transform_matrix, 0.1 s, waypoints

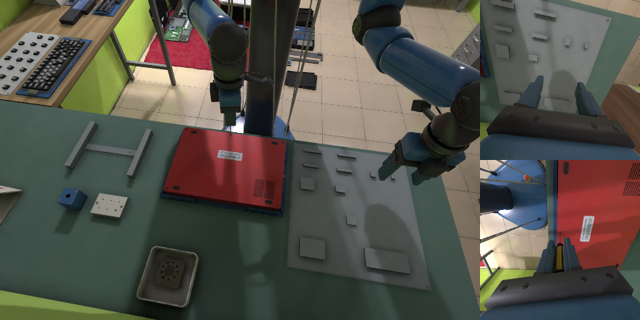R 345 -73 103, 0 0 -100, 98 22 0, 18. L 473 337 136, 0 1 -100, 0 100 1, 63. Base. Camera 789 14 633, -51 -7 -86, -16 99 2
right matrix: -0.219 0.976 -0.004 0.345 0.976 0.219 0.002 -0.073 0.003 -0.003 -1.000 0.103; gripper: 0.018
left matrix: -1.000 0.002 0.004 0.473 0.002 1.000 0.005 0.337 -0.004 0.005 -1.000 0.136; gripper: 0.063
base: 0.000 0.000 0.000

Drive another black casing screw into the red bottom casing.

right matrix: -0.640 0.768 -0.004 0.345 0.768 0.640 0.000 -0.073 0.003 -0.003 -1.000 0.103; gripper: 0.000
left matrix: -1.000 -0.007 -0.001 0.473 -0.007 1.000 -0.001 0.336 0.001 -0.001 -1.000 0.135
